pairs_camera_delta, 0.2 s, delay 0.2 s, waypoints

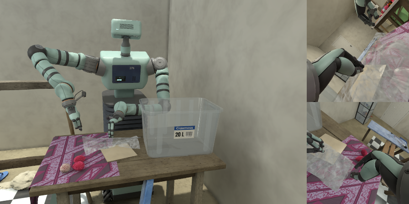R -360 127 1022, 17 84 52, 31 45 -84, 6, tips 12 25 104, 13 52 105, 5 36 63. L -220 177 1074, -5 95 -32, 11 32 94, 0, tips 11 -36 103, 19 -41 105, 3 -42 105. Camera 1109, 2 -97 -24

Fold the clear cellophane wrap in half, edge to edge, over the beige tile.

R: position x=-1 y=-1 z=-2 rotation rx=+0.0 ry=+0.0 rz=+0.0 grip=+1 thumb thumb_x=+0 thumb_y=+0 thumb_z=+0 index index_x=+0 index_y=+0 index_z=+0 middle middle_x=+0 middle_y=+0 middle_z=-1 | L: position x=-26 y=+17 z=-23 rotation rx=-1.7 ry=-0.5 rz=+8.1 thumb thumb_x=+2 thumb_y=-11 thumb_z=-4 index index_x=-2 index_y=+9 index_z=-4 middle middle_x=+1 middle_y=+6 middle_z=-2
